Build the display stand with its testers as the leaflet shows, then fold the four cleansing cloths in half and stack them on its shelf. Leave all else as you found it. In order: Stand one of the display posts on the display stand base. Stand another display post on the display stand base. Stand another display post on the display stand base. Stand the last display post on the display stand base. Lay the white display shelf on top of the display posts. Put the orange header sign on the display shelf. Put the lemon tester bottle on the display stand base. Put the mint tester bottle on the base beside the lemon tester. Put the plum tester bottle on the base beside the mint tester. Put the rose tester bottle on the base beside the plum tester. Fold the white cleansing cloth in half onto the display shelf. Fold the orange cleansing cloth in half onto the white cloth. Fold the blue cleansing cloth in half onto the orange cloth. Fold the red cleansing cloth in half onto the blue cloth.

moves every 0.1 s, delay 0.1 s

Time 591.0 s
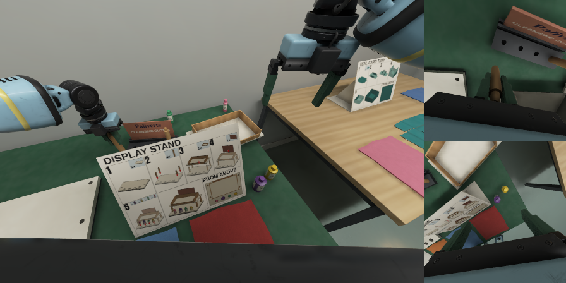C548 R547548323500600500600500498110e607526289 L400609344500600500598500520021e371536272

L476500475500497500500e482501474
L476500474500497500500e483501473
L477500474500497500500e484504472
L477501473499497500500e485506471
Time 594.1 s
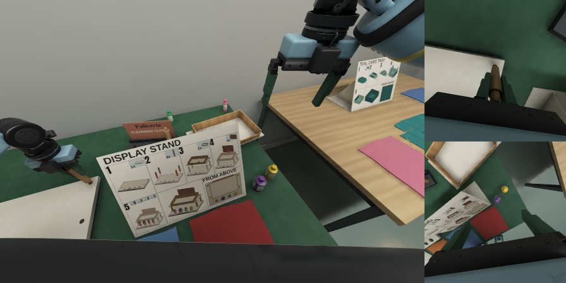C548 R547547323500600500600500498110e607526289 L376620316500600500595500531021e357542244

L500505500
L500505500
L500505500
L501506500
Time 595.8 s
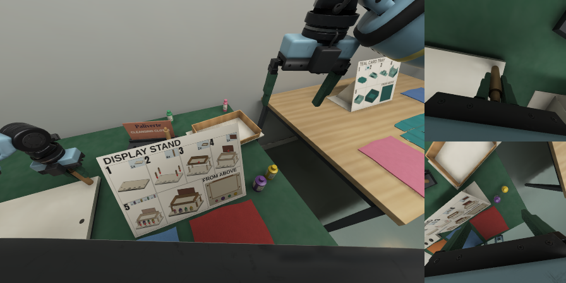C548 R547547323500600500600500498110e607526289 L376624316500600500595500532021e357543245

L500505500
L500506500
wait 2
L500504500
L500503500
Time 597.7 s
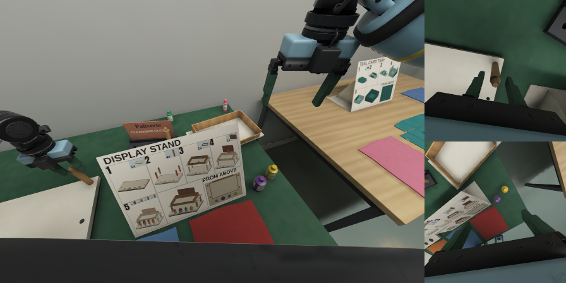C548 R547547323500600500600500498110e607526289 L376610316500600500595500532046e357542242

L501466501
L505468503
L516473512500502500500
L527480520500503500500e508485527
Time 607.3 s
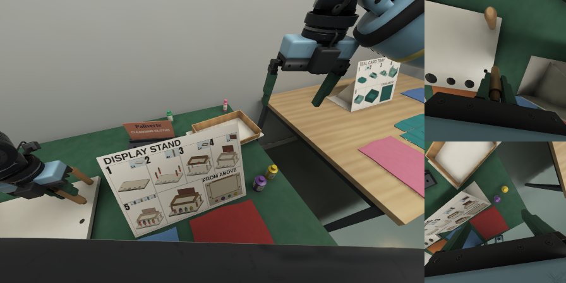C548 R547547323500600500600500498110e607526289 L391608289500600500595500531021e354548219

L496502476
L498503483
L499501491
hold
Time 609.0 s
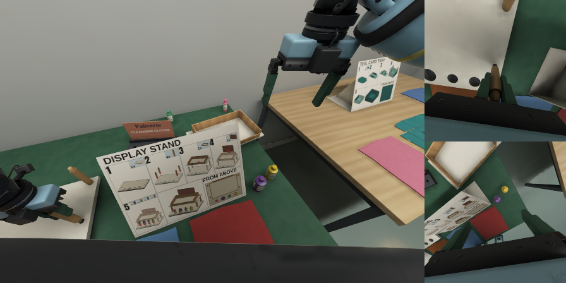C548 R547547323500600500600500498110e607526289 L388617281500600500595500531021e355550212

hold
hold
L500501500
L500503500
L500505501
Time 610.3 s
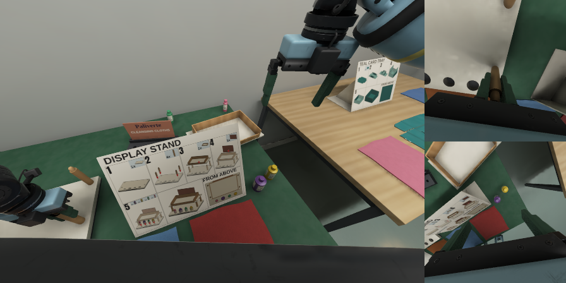C548 R547548324500600500600500498110e607526289 L388623281500600500595500532021e355550213

L500505500
L500506500
L500500500
hold
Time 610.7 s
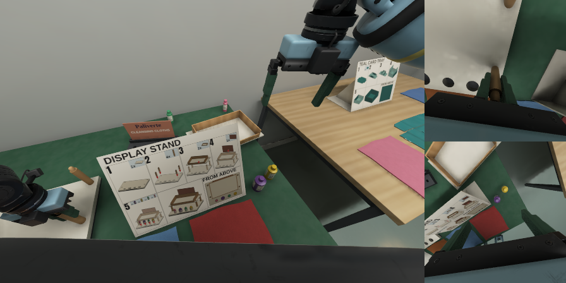C548 R547548324500600500600500498110e607526289 L388623281500600500595500531021e355550214

hold
hold
hold
hold
L500502500
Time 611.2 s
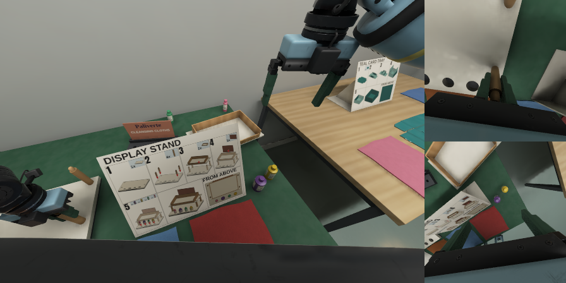C548 R547548324500600500600500498110e607526289 L388623281500600500595500532021e355550214

L500503500
L500504500
L500506500
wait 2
L500504500
L500503500
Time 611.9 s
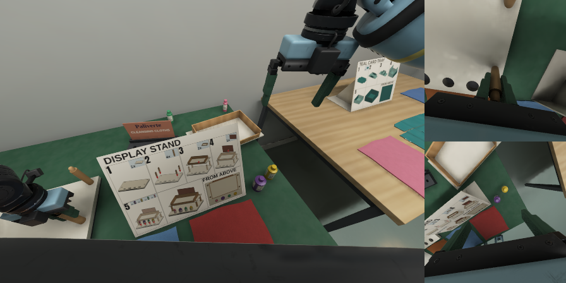C548 R547548324500600500600500498110e607527289 L388623282500600500595501531021e355550214

L500502500
L500501500500500500525
hold
hold
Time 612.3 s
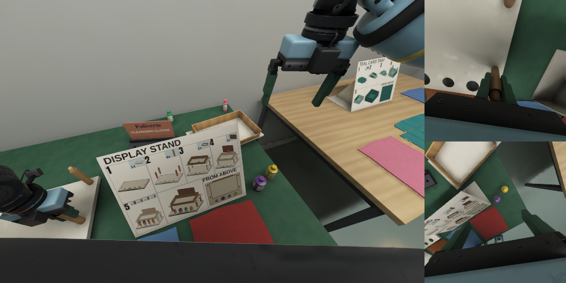C548 R547548324500600500600500498110e607526289 L388623281499600500595501531021e355550214

hold
hold
hold
hold
hold
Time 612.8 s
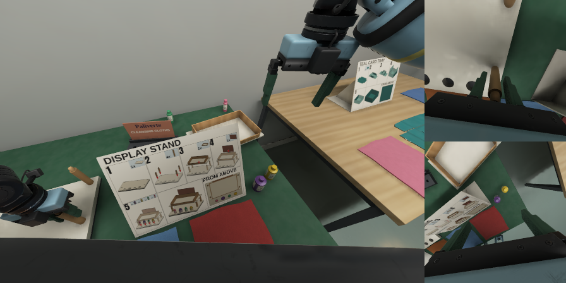C548 R547548324500600500600500498110e607526289 L388623281500600500595500531046e355550214

hold
hold
L500491500
L500482500
L500472499
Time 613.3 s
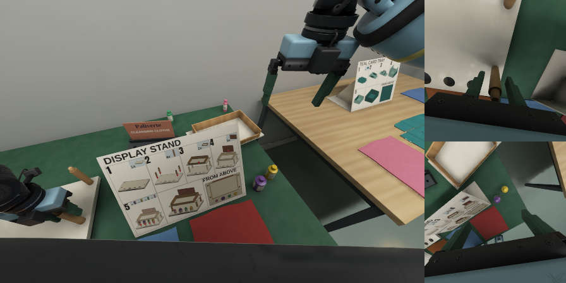C548 R547548324500600500600500498110e607526289 L388620281500600500595500532046e355550213

L500465499
L499462499e501504495
L500462500
L500462500
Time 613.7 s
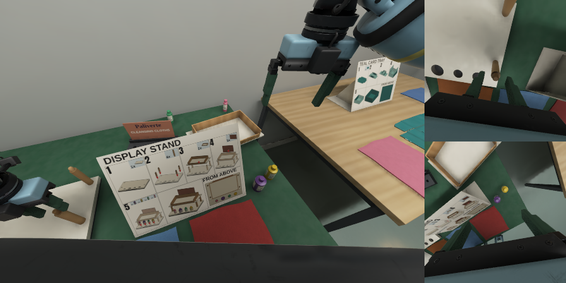C548 R547547323500600500600500498110e607526289 L388604281500600500595500532046e355551211

L500463500
L499469499
L500479500
L500489500
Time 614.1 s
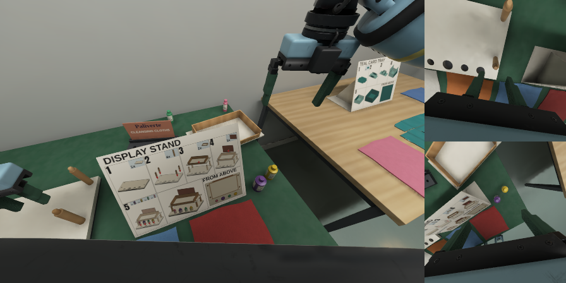C548 R547547323500600500600500498110e607526289 L388590281500600500595500532046e355550212

hold
hold
hold
B500499503
B500496512
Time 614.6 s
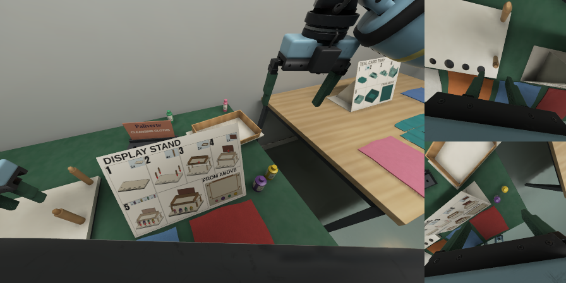C548 R547547323500600500600500498110e607526289 L388589281500600500595500532046e355550212

B500491526
B500487540
B500483552
B501479561
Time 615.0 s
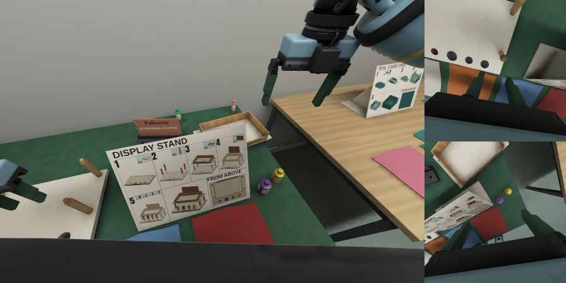C548 R547547323500600500600500498110e607526289 L388589281500600500595500532046e355550212

B501476568
B501476573
B501475575
B501475575
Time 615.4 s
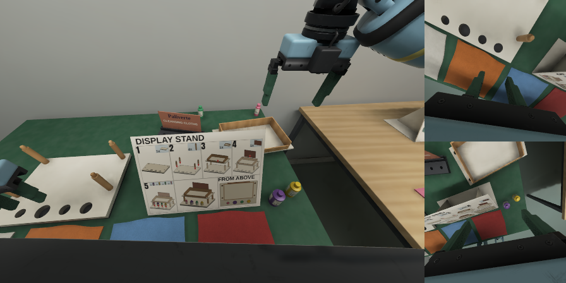C548 R547547323500600500600500498110e607526289 L388589281500600500595500532046e355550212

B501476572
B501478566
B501480558
B501484548
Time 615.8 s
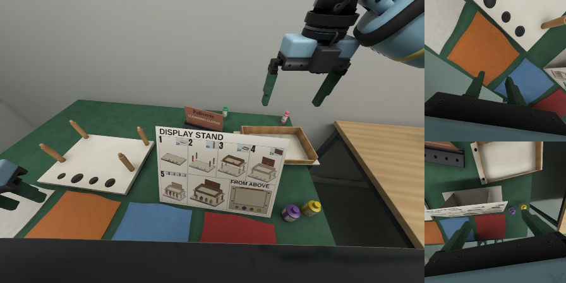C548 R547547323500600500600500498110e607526289 L388589281500600500595500532046e355550212

B500489536
B500493523
B500497509
hold
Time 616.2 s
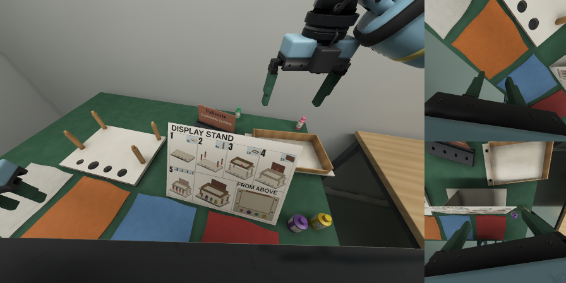C548 R547547323500600500600500498110e607526289 L388589281500600500595500532046e355550213

hold
R510502503500500500495e508497494 B500500501
R522505506501501500485e517494487
R535508509502502500500e525490479
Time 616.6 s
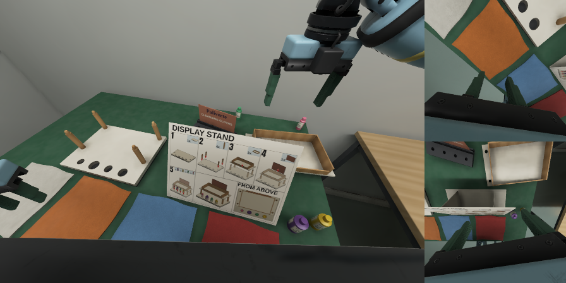C548 R551548325500600500600500497095e611525286 L388590281500600500595500532046e355550213

R543511511502502500490e528488474
R547510513502502500500e528490472
R548511513502502500491e524500477
R547511513503502500500e521508481
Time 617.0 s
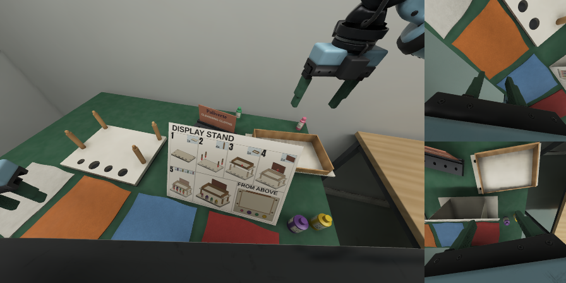C548 R571553330500600503600500494076e622522276 L388590281500600500595500532046e355550213

R548511513503502500490e519509482
R548511513503502499500
R547511513502502499490
R546514513502502500500
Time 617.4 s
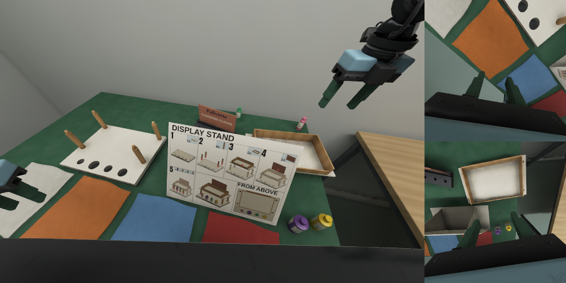C548 R591558336501600507600500491056e629526269 L388589281500600500595500532046e355550212

R546516514503502500492
R542520515503502499500
R539524516503502499497
R533529517504501499500
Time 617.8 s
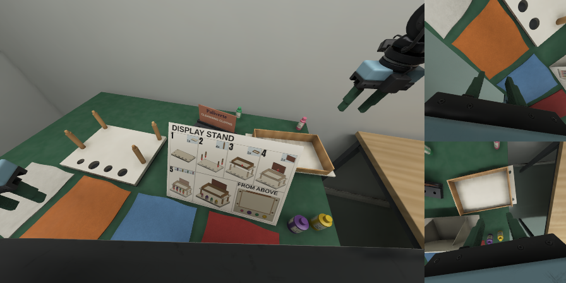C548 R609566342501599511599500489045e633531265 L388589281500600500595500532046e355550212

R528532517504501499496
R524535517504501499500e502509499
R522537517504501499497
R520537517504501500500
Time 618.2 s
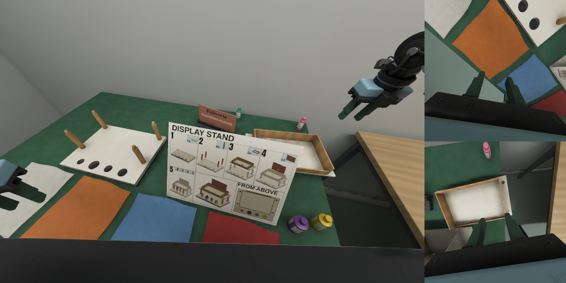C548 R621581349502599516599500488038e634536265 L388589281500600500595500532046e355549212

R519538517504501500500
R515537514
R511537510502500499500
R505534506
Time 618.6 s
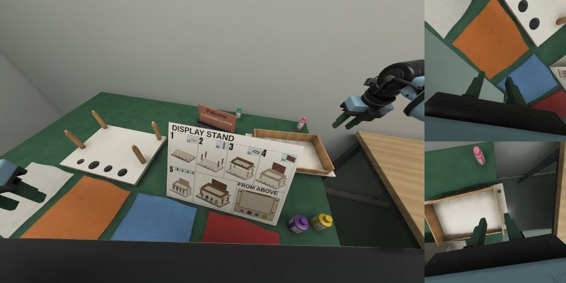C548 R627597355503598520599500487038e633542267 L388589281500600500595500532046e355549212

R502532503501500500497
R500531501
R501531500
R501526500
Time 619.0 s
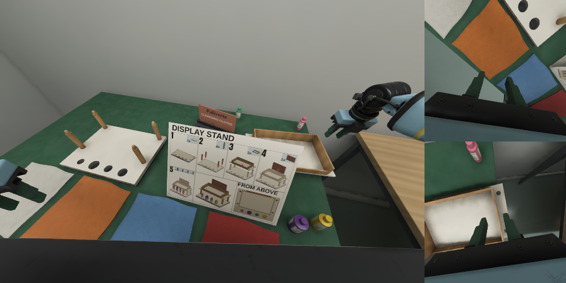C548 R628611356503598520599500487035e632547268 L388589281500600500595500532046e355550212

R500518501
R499509501
hold
hold
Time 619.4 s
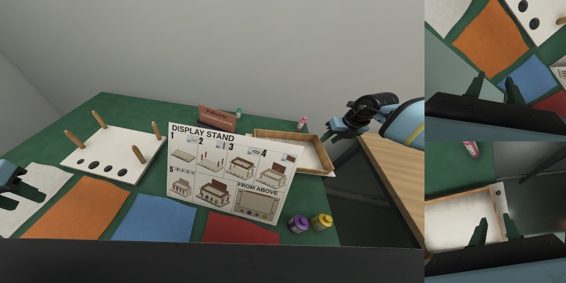C548 R628616356503598520599500487035e631549269 L388589281500600500595500532046e355549212

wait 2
R501504499
R501510499500501500495
R501516499
R500519499
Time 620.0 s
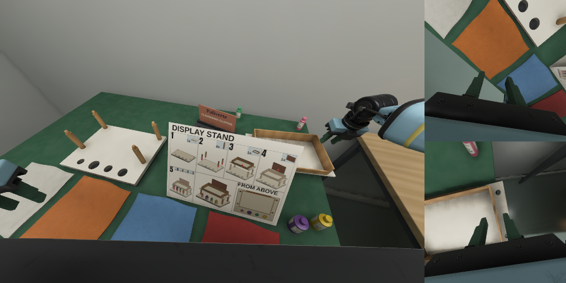C548 R628619356503598520599500486030e631551269 L388589281500600500595500532046e355549212

R500521499
R500521500501501500500
R500521499
R501520499500500500500
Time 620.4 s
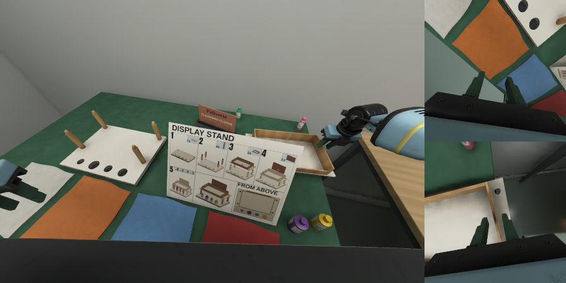C548 R628628355503598521599500485030e630554269 L388589281500600500595500532046e355549212

R500517500e496503504
R500512500
R500505501
R500502500
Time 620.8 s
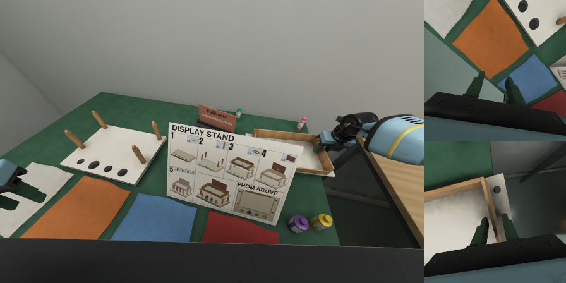C548 R628634355503598521599500485030e629556271 L388589281500600500595500532046e355550212

hold
hold
R500501500
R500503500
R500504500
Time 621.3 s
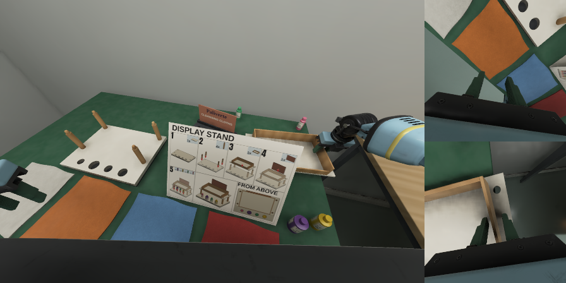C548 R628635355503598521599500485030e629556271 L388589281500600500595500532046e355550212

R500505500
R500505500
R500504500
R500504500
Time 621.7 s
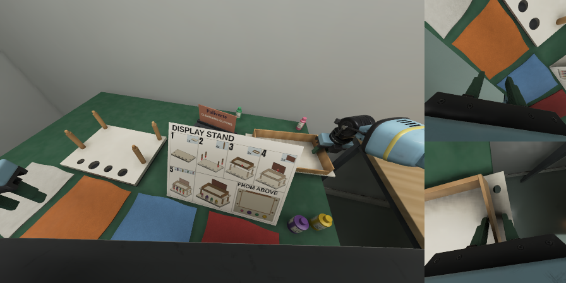C548 R628637355503598521599500485030e628557271 L388589281500600500595500532046e355550212

R500505500
R500500500
hold
hold
